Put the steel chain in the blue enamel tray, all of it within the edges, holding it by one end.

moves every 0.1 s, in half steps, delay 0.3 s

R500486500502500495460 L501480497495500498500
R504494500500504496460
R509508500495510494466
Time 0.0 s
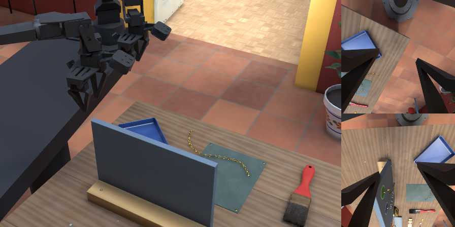C535 R456656482499600500532501595066 L478671555500600501532499595066

R516520497489518490500
R522530496484524485500
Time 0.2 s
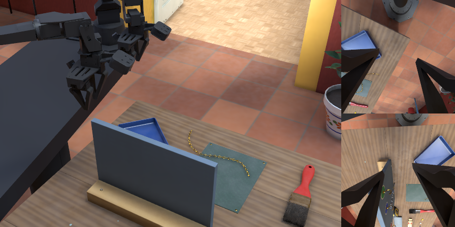C535 R456656482499600500532501595035 L478671555500600501532499595066

R528534493480530481500
R531532492478534477500
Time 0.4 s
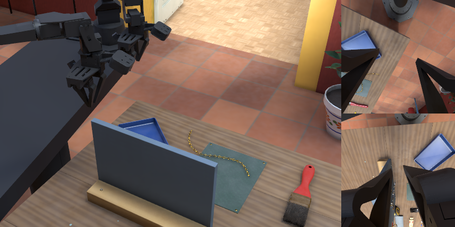C535 R457657481501600498535501594017 L478671555500600501532499595066

R534532493477536475500
R536532492477538475500
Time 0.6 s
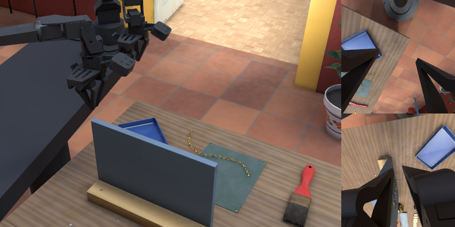C535 R458659481504600494542504591017 L478671555500600501532499595066

R536532492476538474500
R536530492476536474500
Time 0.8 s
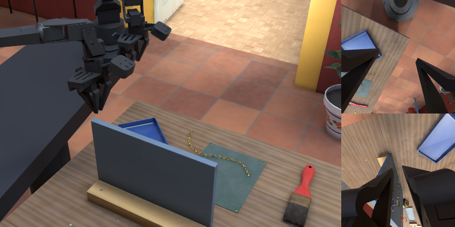C535 R461662480508599487551507586017 L478671555500600501532499595066

R536526492476536474500
R539522493476536474500
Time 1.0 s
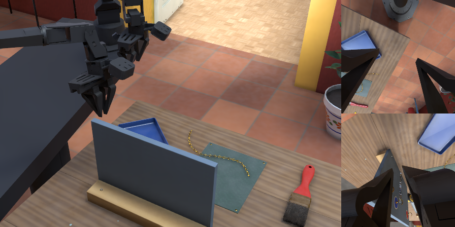C535 R463664479513597480561508579017 L478671555500600501532499595066

R539520493478538473500
R540518492478538473500
